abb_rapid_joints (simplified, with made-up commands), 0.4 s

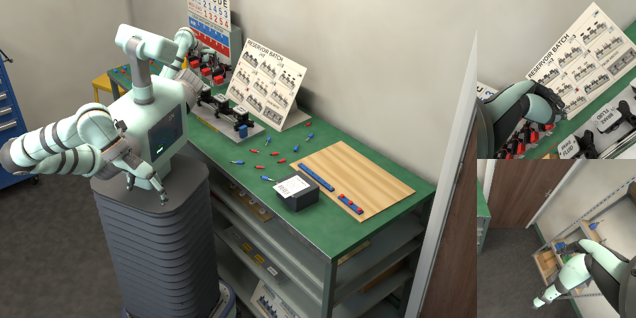R joints 44 126 -10 98 150 -95 42, 349 -431 507, 1 0 -100, 100 0 1, 81, tips 13 -10 103, 18 89 104, 3 90 105. L joints -44 19 109 120 109 -122 40, -119 623 243, 6 7 -100, -38 -92 -9, 3, tips 13 -33 105, 20 -50 105, 5 -47 105. Torso joints 310. Base. Camera 996 -1109 1284, -40 69 -60, 88 47 -4
T_ROB_R: MoveAbsJ [44.2,126.3,-10.4,98.1,149.9,-94.6,41.7], v10, fine, tool0;
T_ROB_R: g_MoveTo 80.6;
T_ROB_R: Set_thumb [12.6,-10.4,103.3];
T_ROB_R: Set_index [17.8,89.0,104.3];
T_ROB_R: Set_middle [3.4,89.6,105.3];
T_ROB_L: MoveAbsJ [-43.7,18.9,109.4,119.5,108.9,-122.3,40.4], v10, fine, tool0;
T_ROB_L: g_MoveTo 3.1;
T_ROB_L: Set_thumb [12.5,-32.6,104.9];
T_ROB_L: Set_index [20.0,-49.8,105.1];
T_ROB_L: Set_middle [4.9,-46.6,105.4];
Set_torso [310.0];
Set_base [0.0,0.0,0.0];

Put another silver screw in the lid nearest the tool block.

T_ROB_R: MoveAbsJ [40.8,125.2,-7.6,97.0,149.1,-94.6,41.7], v200, fine, tool0;
T_ROB_L: MoveAbsJ [-43.9,19.1,108.7,120.8,108.6,-122.4,41.8], v200, fine, tool0;
T_ROB_L: g_MoveTo 1.4;
T_ROB_L: Set_thumb [12.7,-34.0,104.0];
T_ROB_L: Set_index [19.2,-49.4,105.2];
T_ROB_L: Set_middle [4.9,-46.3,105.3];
Set_base [-62.6,29.4,0.2];
